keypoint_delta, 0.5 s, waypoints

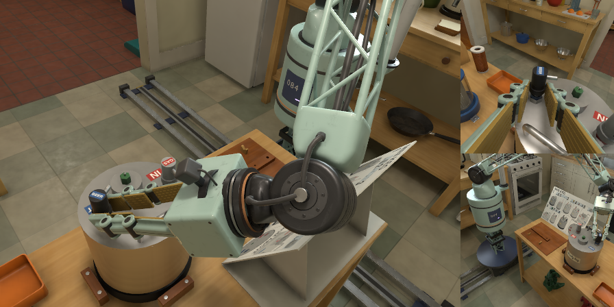R -153 470 336, -83 50 25, 30 1 96, 30. Camera 720, 6 69 72, 100 -9 0

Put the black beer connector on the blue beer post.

R499502499496501488505500515
